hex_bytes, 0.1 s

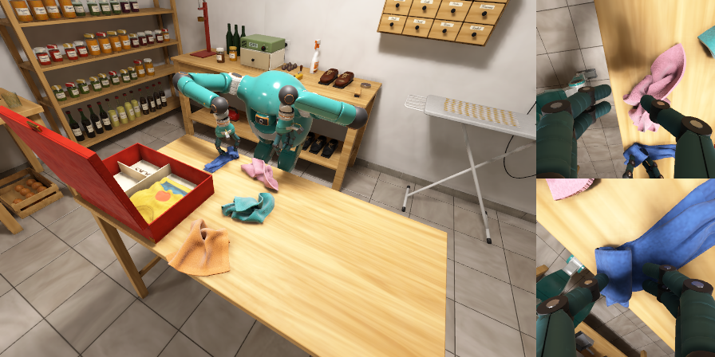R -157 677 1042, 12 99 5, -93 13 -35, 40, tips 0 -29 145, 12 28 147, -12 28 147. L 90 575 909, 0 100 1, -65 1 -76, 35, tips 0 27 145, 12 -25 147, -12 -26 147. Base. Camera 714, 3 63 78, 100 -5 0

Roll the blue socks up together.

7FF7F97F5773808800ADA800800800800800800800800800800800800800800800B9C800800800800800800800800800800800800
